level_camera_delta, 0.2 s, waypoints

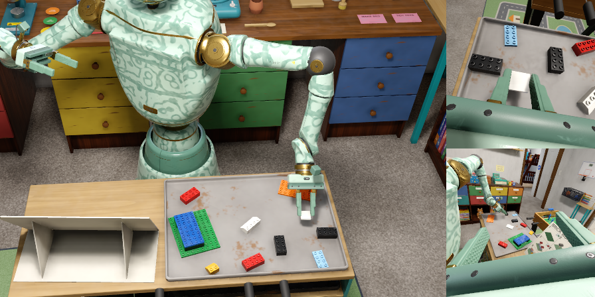R -450 1016 1326, 91 11 -40, -33 -39 -86, 110. L 294 1417 1118, 2 65 -76, -100 2 -1, 31. Base. Camera 1490, 2 71 70, 100 -2 0

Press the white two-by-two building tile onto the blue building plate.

R500500499500500500500 L360485478500496500471 B500500500
